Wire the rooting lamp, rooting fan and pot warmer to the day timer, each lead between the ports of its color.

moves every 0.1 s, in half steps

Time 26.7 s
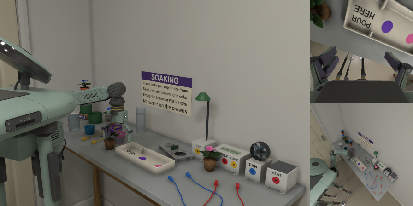C513 R455620579500600500590500457120e370585597

hold
R500494500
R500480500e500482500
R500464500e500464500
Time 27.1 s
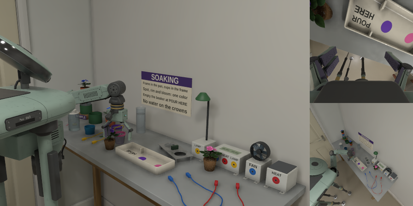C513 R455617579500600500590500457120e370584597

R500458500e499456501
R500468500e499464501
R500484500
hold
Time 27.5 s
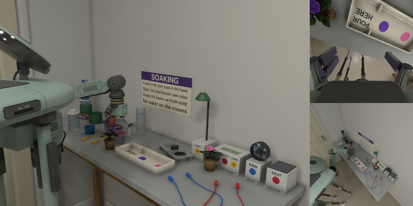C513 R455612579500600500590500457120e370577597

hold
R500498500
hold
R500498500500500500460
R494498508500494500460
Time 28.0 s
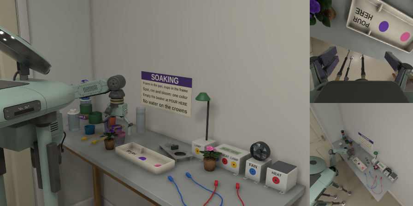C513 R454612579500600500590500457118e370577597

R484496518500486500460
R471494533500478500460
R462490541500470500460
R458490548500464500460
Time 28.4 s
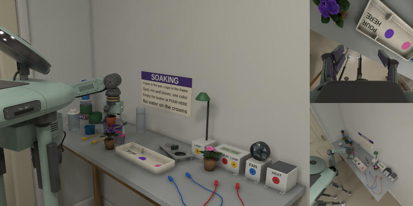C513 R448610586500600500596500473086e364577595

R455488551500462500460
R453488553500462500460
R453488553501462501460
R453490553501462501466
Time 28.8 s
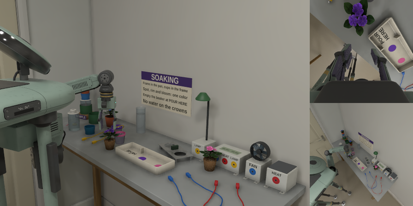C513 R439608597500600500600500501049e354577591

R455490551501464501500e464488476
R455490551500462500500
R455488551500462500500
R455490551501462501500
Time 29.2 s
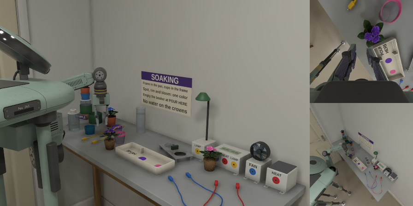C513 R429606607500600499596500527029e347575586

R456490550501464501500
R464490540501470501500
R474492528500478500500
R485496517500488500500
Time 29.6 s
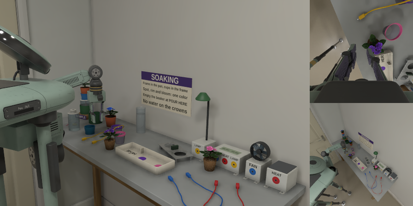C513 R422604615500600499589500546029e344574583

R493500510
R497500503503498500500
R500500500
hold
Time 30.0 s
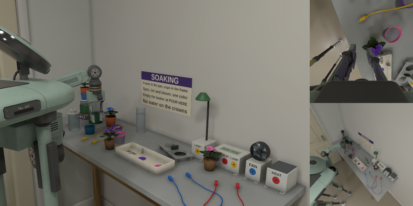C513 R422604616500600501588500547029e343574583

hold
R497514511499494501500
R492530524500486500500
R488548539500478500500
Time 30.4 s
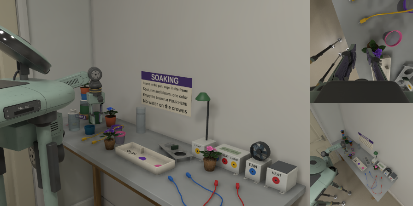C513 R421608619500600500585500553029e343575583

R485562551500470500500
R482570556500466500500
R480570560501466499500
R480564560501468499500
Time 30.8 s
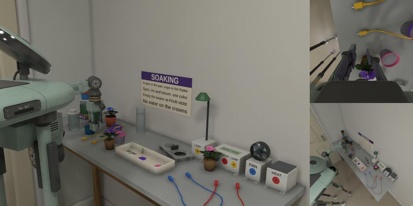C513 R417622631500600500570500571029e342580585

R482558559500468500500
R486540546500476500500
R488522534503480500500
R494506517503468500500
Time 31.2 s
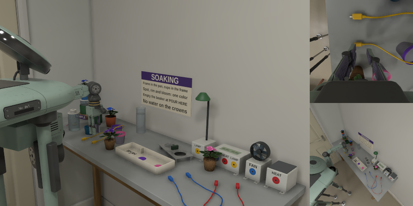C513 R414629639500600500556500583029e342584587

R497500506500448500500
R500498500500428500500
R500500500501416499500
R500500500503408500500
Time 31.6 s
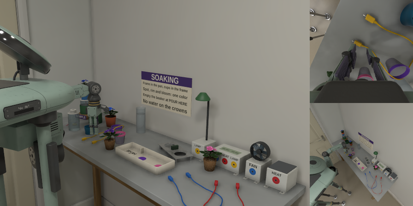C513 R414629640500600500507500600029e342581586

R500500500500408500500e505468487
R500500500500410500500
R500500500500410500500e500500500
R500498500500420500500
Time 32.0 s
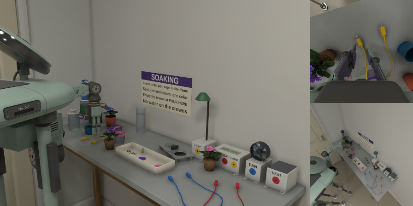C513 R414629639500600500446500584029e343577584

R500502500500434500500
R500512500500454500500
R501522499500474500500
R500520500
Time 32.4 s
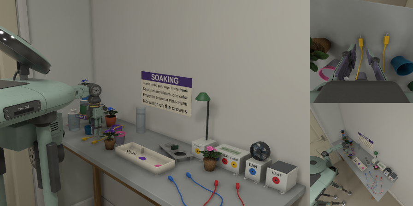C513 R414632640500600500424500565029e343577584

R500510500501498499500
hold
R500500500500500500500
hold
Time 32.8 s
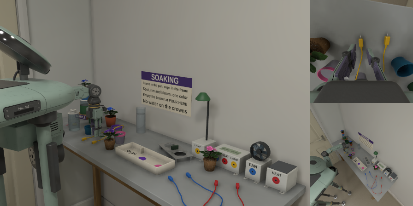C513 R414633640500600500424500565029e343577584

hold
R500508500500494500500
R499520499500488500500
R499532499500488500500
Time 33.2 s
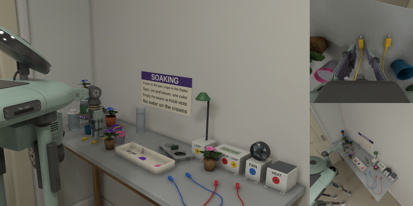C513 R414636639500600500421500561029e343578584

R500538500500490500500
R500536500
R500530500
R500516500
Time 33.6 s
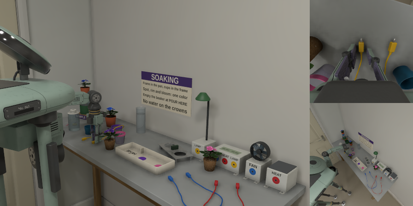C513 R414642639500600500419500558029e342580585

hold
hold
R500500500500498500471
hold
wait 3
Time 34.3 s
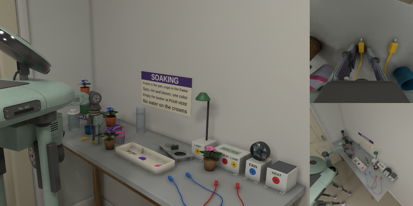C513 R414643639500600500418500557029e342581585

hold
hold
hold
hold
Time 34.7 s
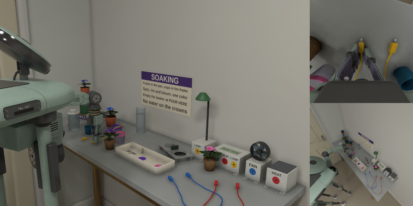C513 R414642639500600500418500558013e342581585

hold
R500496500500502500500
R500476500500508500500
R500452500500514500500
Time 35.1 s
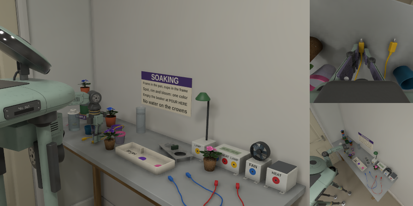C513 R414641639500600500419500559013e342580585

R501430501500520500500
R501422504500522500500
R507422519500528500500
R510430537500530500500
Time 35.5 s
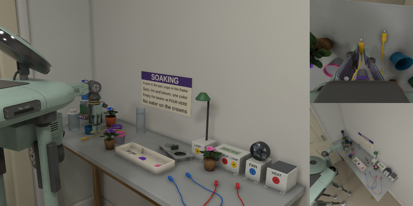C513 R414626641500600500430500571013e344575584

R518448557500530500500
R521464568500528500500
R520460567503528500500
R517446558506526497500
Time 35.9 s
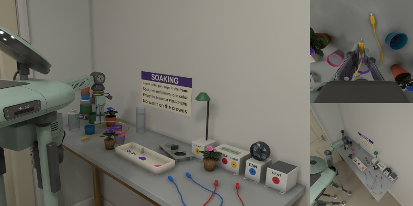C513 R418616654501600500447501585013e356574591

R514434550513526490500
R514428547519526485500
R514424544523524481500
R514424544525524482500
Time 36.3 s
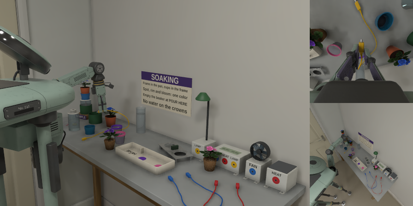C513 R421601664511599510463495593013e361572591

R513424543525524482500
R512424538526524484500
R508420531527524482500
R502418523529524484500
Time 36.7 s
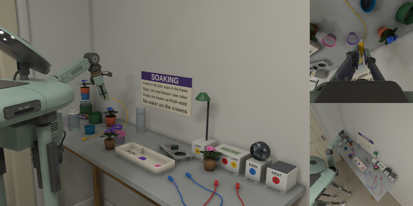C513 R424585671525594524478481596013e362569590

R497416511532522484500e475504494
R493414504533520485500e468510492
R489414497533520485500
R486416491533520488500
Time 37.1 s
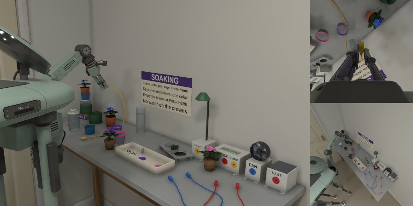C513 R422567673540583539489462592013e356569588

R486416488534520490500e466510488
R486416488534518490500e472516494
R485414490537518490500e472512491
R485416490536516491500
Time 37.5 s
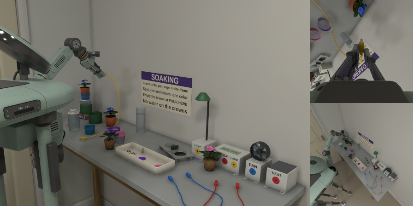C513 R419550670551568552498440580013e350571585

R481416485537514492500
R478418482538512494500
R472422477540512498500
R467424471540510501500
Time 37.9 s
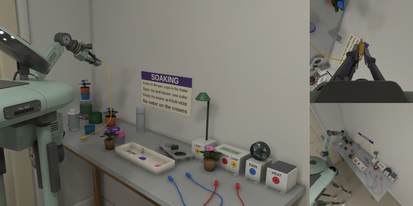C513 R414532667559550563502421561013e344571581

R464428468538508502500
R461432465537506504500
R460436464538504505500
R457434461539504507500
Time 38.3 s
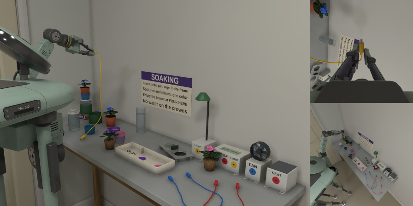C513 R407518659561533572507407537013e336572576

R456432462539502509500
R457434461539500509500
R459438459538498511500
R454442455538496514500
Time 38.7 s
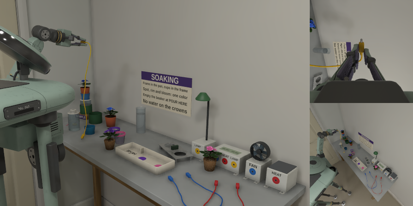C513 R397504651559516579514401510013e330573570

R452448452536494518500
R450454448535492519500
R450462445531492523500
R448468439529490525500e473504465
